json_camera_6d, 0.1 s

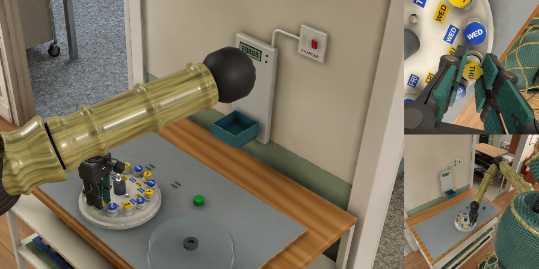R -290 177 1724, -2 81 58, -53 48 -70, 21. Base. Camera 1243, 2 -81 -58
{"arm": {"position": [-0.290, 0.177, 1.724], "rotation": [0.849, 0.322, -0.419, -0.528, 0.483, -0.698], "gripper": 0.021}, "base": [0.000, 0.000, 0.000]}

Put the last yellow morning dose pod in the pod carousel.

{"arm": {"position": [-0.291, 0.184, 1.728], "rotation": [0.848, 0.323, -0.419, -0.529, 0.483, -0.698], "gripper": 0.016}, "base": [0.000, 0.000, 0.000]}
